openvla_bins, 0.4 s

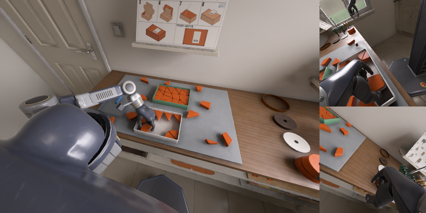R 507 247 322, 0 64 77, 38 -71 60, 21, tips 15 21 124, 15 72 126, 6 44 74, -10 40 66, -22 39 59. L -75 118 597, -10 80 59, -94 -27 22, 35, tips 15 -12 124, 15 -80 125, 7 -43 68, -10 -42 60, -22 -41 54. Base. Head 32 50. Camera 577, 0 -64 -77

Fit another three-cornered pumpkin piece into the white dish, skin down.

128 128 128 128 128 128 55 128 128 128 128 128 128 128 128 128 128 128 128 128 128 128 128 124 124 144 96 156 90 128 128 128 128 128 128 128 127 130 128 129 131 128 128 129 128 128 128 128 128
